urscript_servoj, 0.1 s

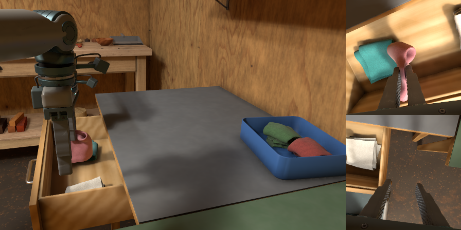R joints 110 61 -105 112 -80 89 50, 539 -362 892, 0 0 -100, -1 -100 0, 52. L joints 89 16 -95 103 86 -92 75, 553 22 779, 2 12 -99, -21 -97 -12, 12. Torso joints 562. Base. Camera 566 -939 1203, 31 88 -35, 95 -32 3
servoj([1.9265, 1.0605, -1.8277, 1.9564, -1.3910, 1.5588, 0.8783]) # right
rq_move(151) # right
servoj([1.5521, 0.2785, -1.6535, 1.7913, 1.4987, -1.6026, 1.3029]) # left
rq_move(231) # left
set_torso([0.562])
set_base([0.000, 0.000, 0.0000])

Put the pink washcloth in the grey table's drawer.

servoj([1.9241, 1.0611, -1.8288, 1.9570, -1.3931, 1.5563, 0.8782]) # right
servoj([1.5381, 0.2487, -1.6653, 1.7480, 1.4849, -1.5892, 1.2947]) # left
rq_move(238) # left
set_torso([0.563])
set_base([0.000, 0.000, 0.0003])
